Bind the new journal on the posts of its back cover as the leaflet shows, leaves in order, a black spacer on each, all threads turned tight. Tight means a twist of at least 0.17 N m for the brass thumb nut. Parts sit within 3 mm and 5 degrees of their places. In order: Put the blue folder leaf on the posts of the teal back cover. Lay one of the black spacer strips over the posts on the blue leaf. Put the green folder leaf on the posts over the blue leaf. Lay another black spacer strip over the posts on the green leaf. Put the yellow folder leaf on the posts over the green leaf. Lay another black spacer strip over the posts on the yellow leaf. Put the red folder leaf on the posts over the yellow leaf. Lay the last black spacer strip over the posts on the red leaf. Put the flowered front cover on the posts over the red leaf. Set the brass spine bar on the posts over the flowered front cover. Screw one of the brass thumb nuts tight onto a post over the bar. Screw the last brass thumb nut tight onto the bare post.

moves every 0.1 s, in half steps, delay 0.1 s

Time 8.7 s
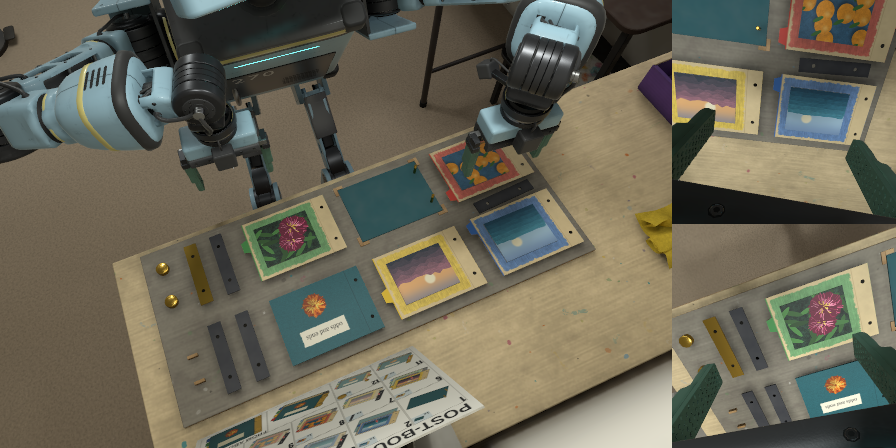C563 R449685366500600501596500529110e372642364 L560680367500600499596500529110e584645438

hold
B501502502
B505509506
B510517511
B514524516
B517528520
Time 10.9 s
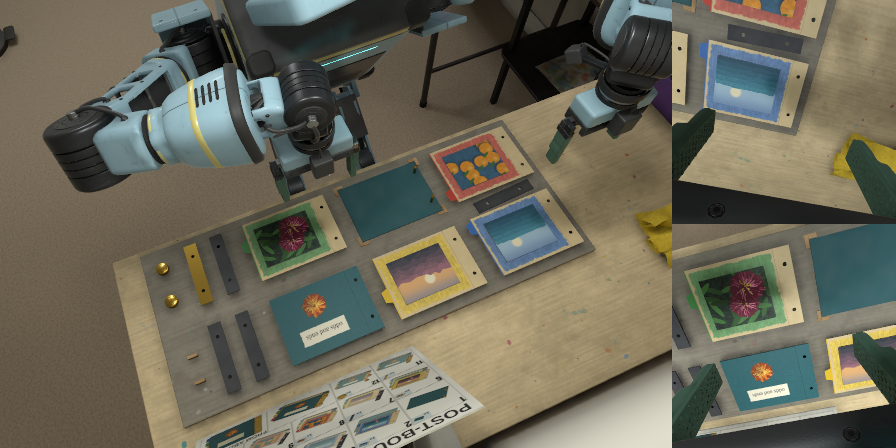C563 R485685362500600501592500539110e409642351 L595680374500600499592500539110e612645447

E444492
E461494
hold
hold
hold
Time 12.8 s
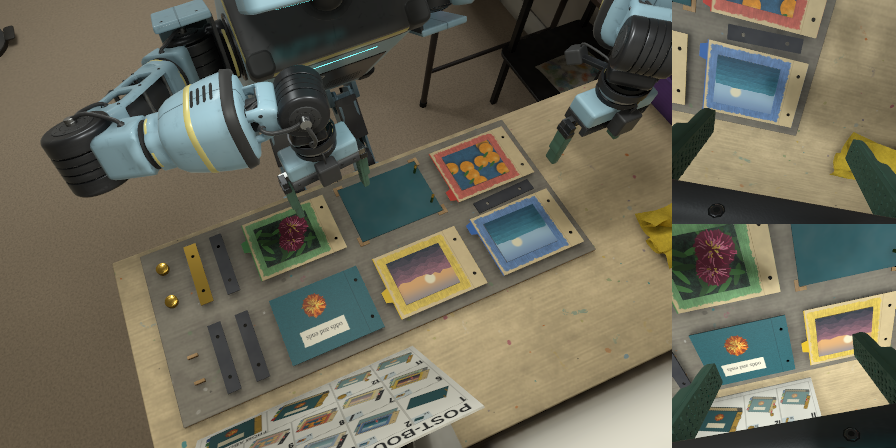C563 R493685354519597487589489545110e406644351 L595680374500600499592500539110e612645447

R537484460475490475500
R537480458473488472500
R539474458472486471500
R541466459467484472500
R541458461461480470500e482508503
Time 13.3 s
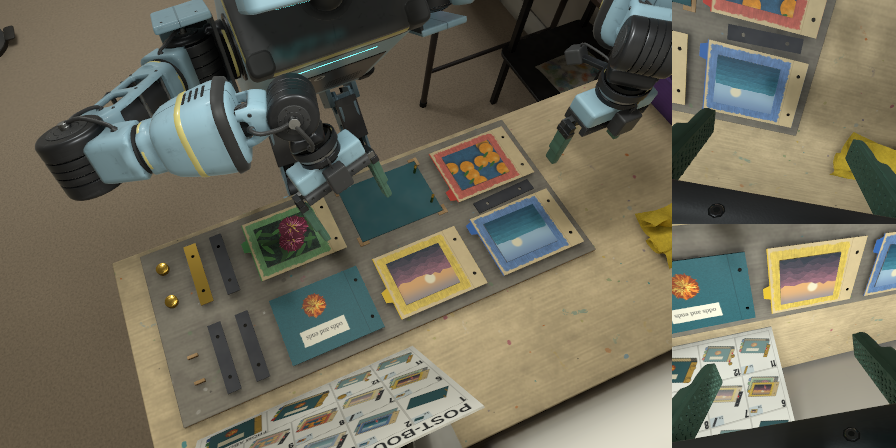C563 R503680343544584468578481559110e403647350 L595680374500600499592500539110e612645447

R540452463460478470500e478508503
R536444468457478471500
R534436475455476472500
R533430484450474473500
R528426492446472471500e477512505
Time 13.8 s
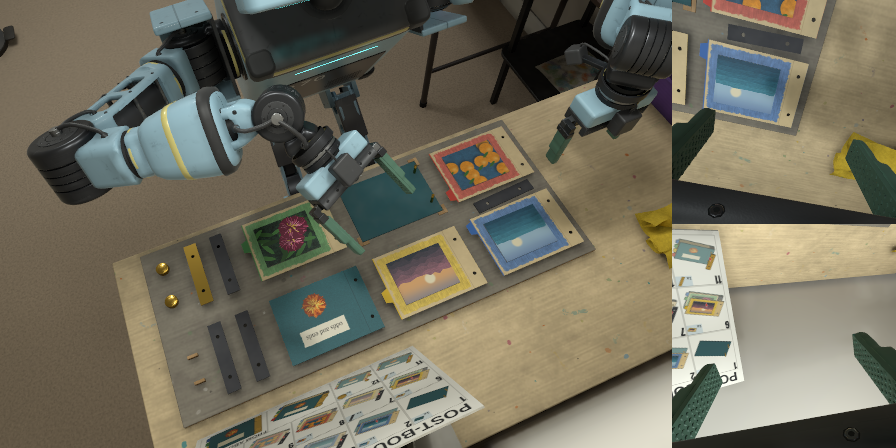C563 R514665334572552454559490580110e398651351 L595680374500600499592500539110e612645447

R521424505443472475500
R516422516440470478500
R511428529437470479500e480518504
R506432540435468480500e477518505
R501438553434468482500e475514506
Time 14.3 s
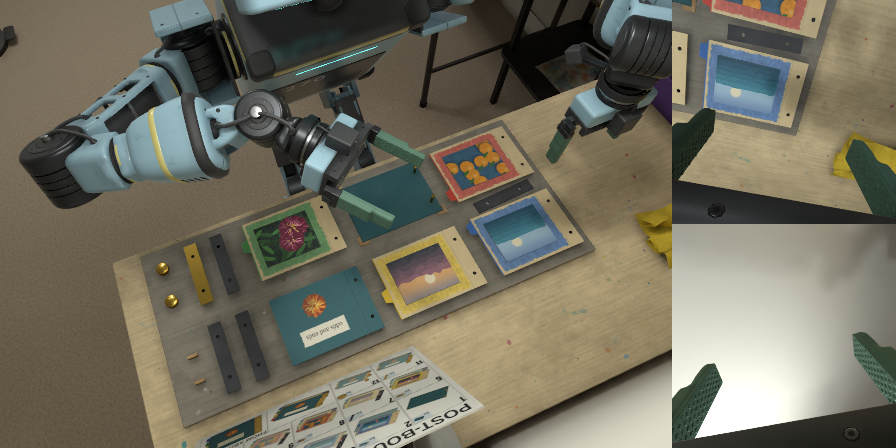C563 R519645338592508461535529589110e392655352 L595680374500600499592500539110e612645447

R494446561436466485500e477516507
R487460570439464488500e474518508
R482478572442464491500e472516509
R478496573444464496500e473510512
R473514567449464502500
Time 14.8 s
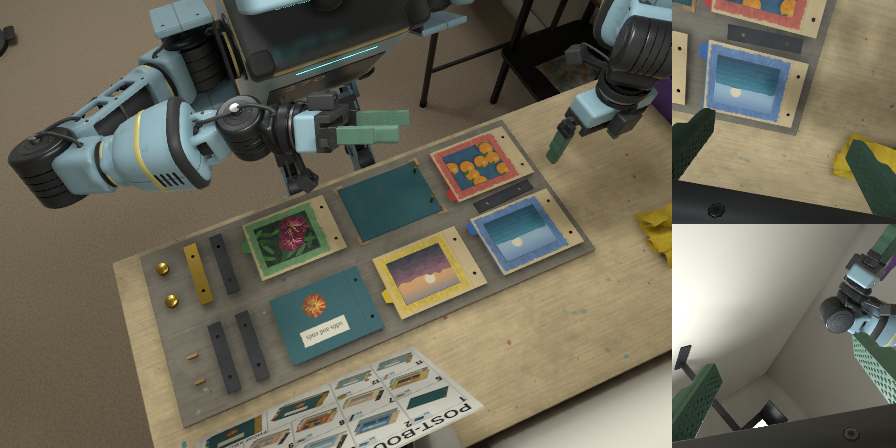C563 R516634357598483497514573567110e384658355 L595680374500600499592501539110e612645447

R469532561453464509500
R466548556453466514500e475512513
R463562549454468518500e479512512
R458576539454470523500e477512513
R454586529457474528500e477512513
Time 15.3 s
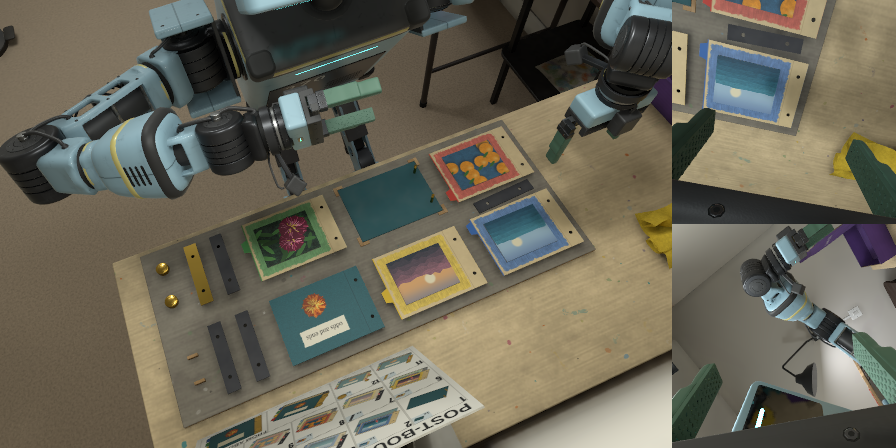C563 R506646372594501533489595529110e377661359 L595680374500600499592500539110e612645447

R450592517458478532500e480506515
R446596505459480535500e480506515
R441596495462482538500e481510513
R436596485466486539500
R430592475465488541500
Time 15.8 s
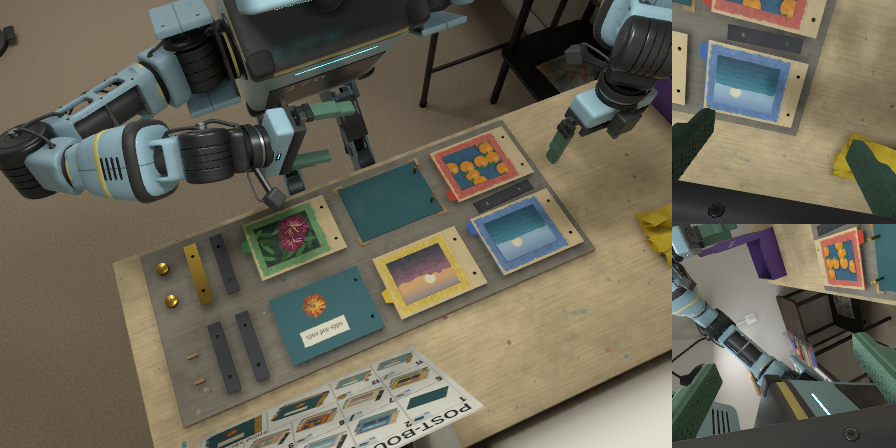C563 R490672374579544542458590487110e371664363 L595680374500600499592501539110e612645447

R426586469467490542500
R425578464471494541500
R424570462473498542500e486512510
R421562459476500540500e488510511
R421554459478502539500e485508512
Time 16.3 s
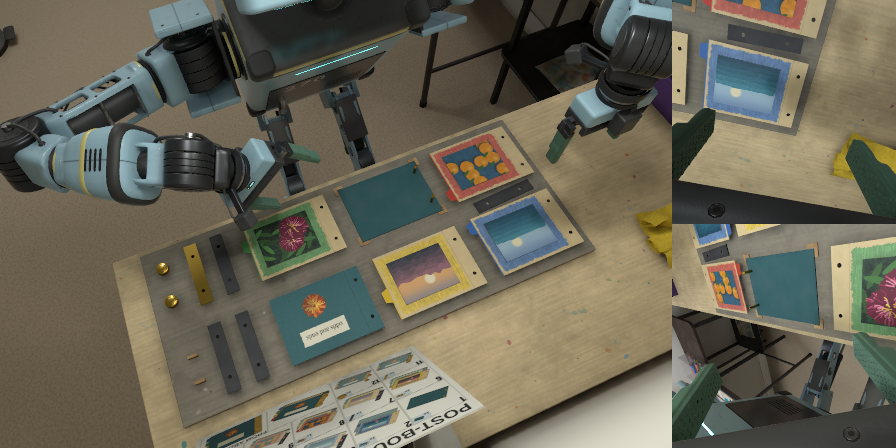C563 R470694364553580529430561461110e366666367 L595680374500600499592500539110e612645447

R423544459479502537500
R426538463482502536500
R429530466483504532500
R434522470486506529500
R442518472489506528500
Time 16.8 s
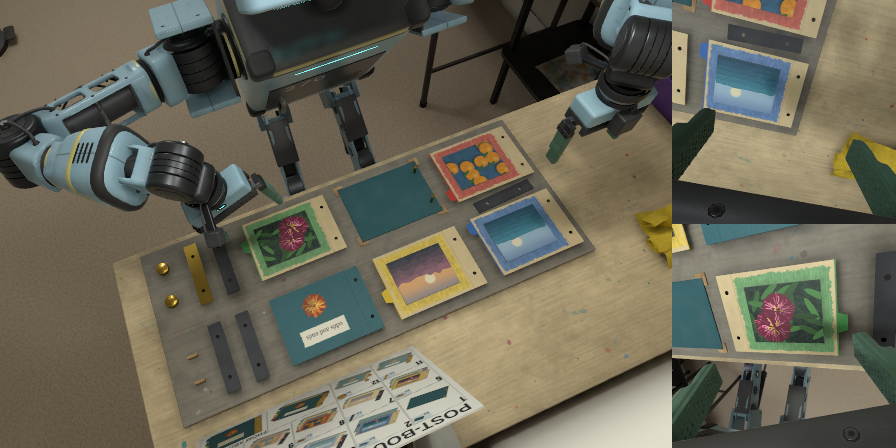C563 R449704353525596512415528456110e363667370 L595680374500600499592500539110e612645447

R447514476489506526500
R452510480490506522500
R459506484492504518500
R467504487493504515500
R473502491496504511500
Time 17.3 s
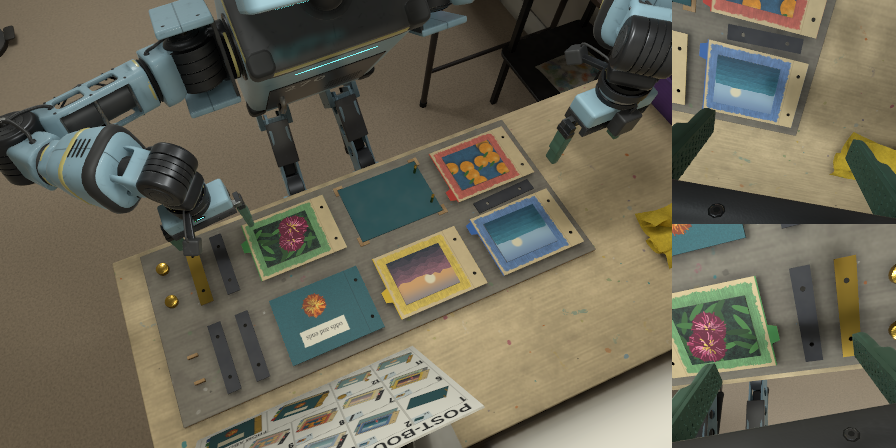C563 R436707347505600502409505458110e361668371 L595680374500600499592500539110e612645447

R483502494497502508500
R491502497
R496500499499500502500
hold
hold
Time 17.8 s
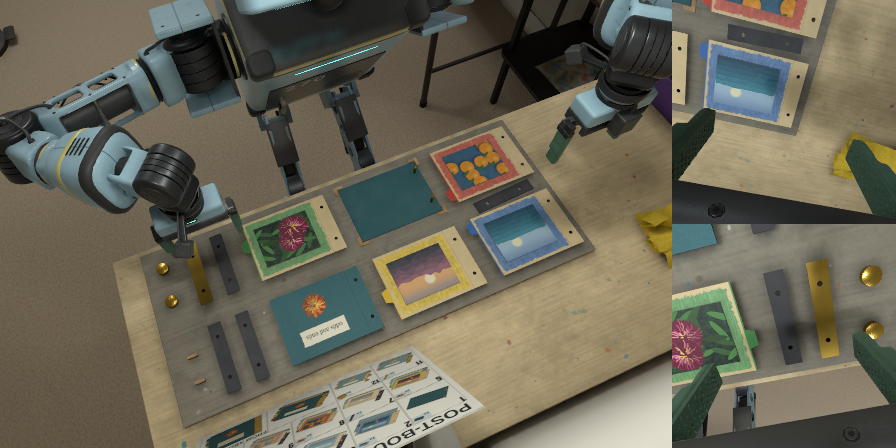C563 R432707346500600500408500460110e361668372 L595680374500600499592500539110e612645447

hold
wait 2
L501502498499502496500
L501506496496504492500
L502506494495506490500
L503508492496508486500
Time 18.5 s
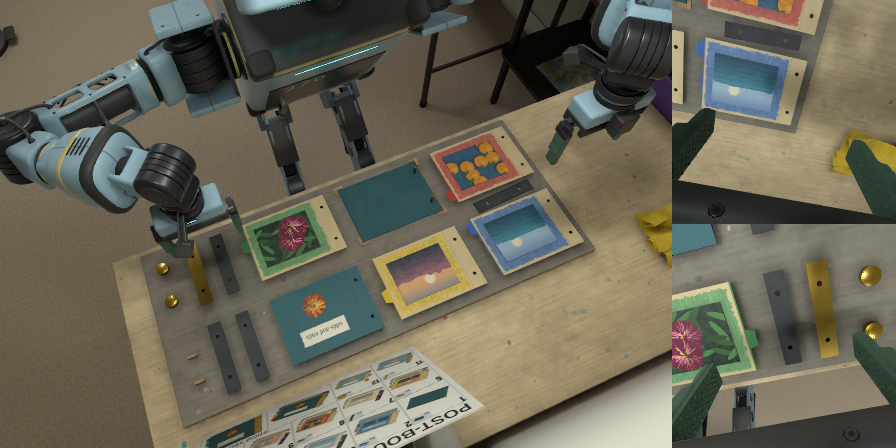C563 R432707346500600500408500460110e361668372 L595681374504600497593498537110e612645448

L504508489493510483500
L502508488492514480500
L504508487491516478500
L503508484489518475500
L501508479488520473500e496490501
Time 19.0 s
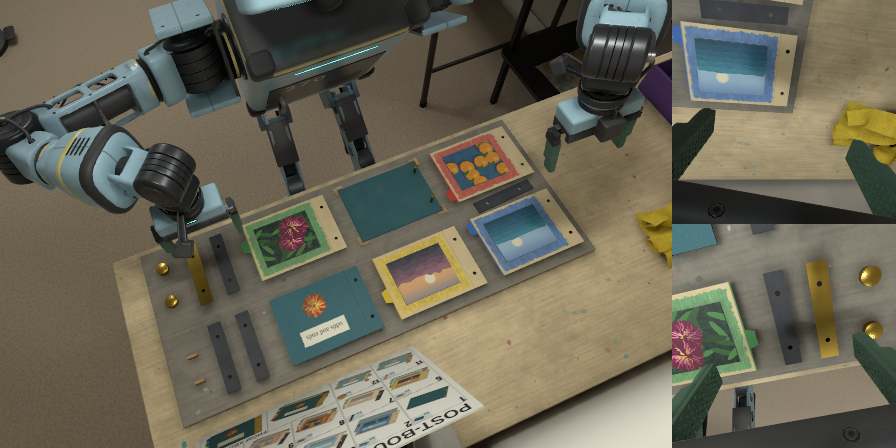C563 R432707346500600500408500460110e361668372 L596683370521597489595483526110e612644447

L500504475486524472500e495488503
L498500470482526471500e497494501
R500500500 L496496463478530472500e499498502
L492492453475534473500e501500503
L491486446473536474500e503504503
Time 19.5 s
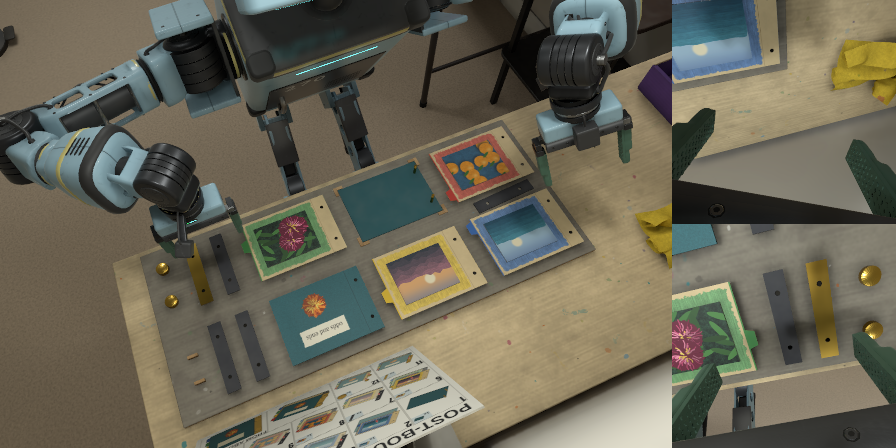C563 R432707346500600500408500460110e361668372 L595683362540585466591460508110e611643448

L485478438468538475500e504504506
L480468434466542476500e506508506
L472458432464546475500e508508509
L465452435463550473500
L454448442462554468500
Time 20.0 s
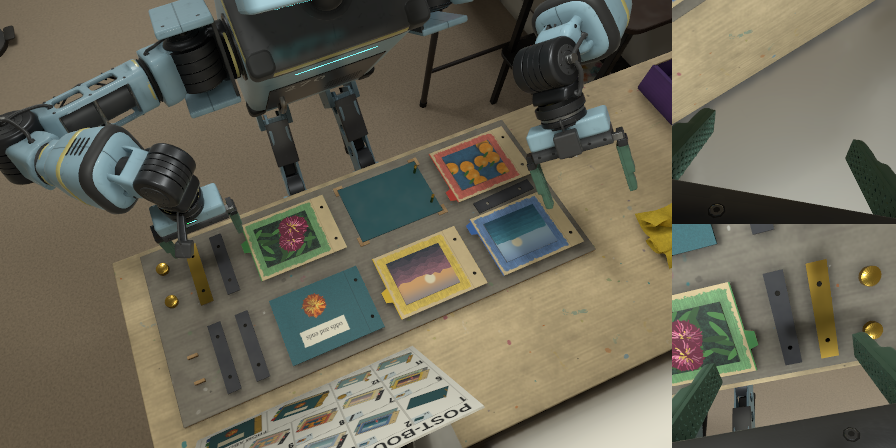C563 R432707346500600500408500460110e361668372 L590675345537558428578438490110e612645449

L443442451461556466500
L437440460463556466500e509512511
L441442470463554466500e508510513
L448442480465550467500e512518515
L462446487467546468500
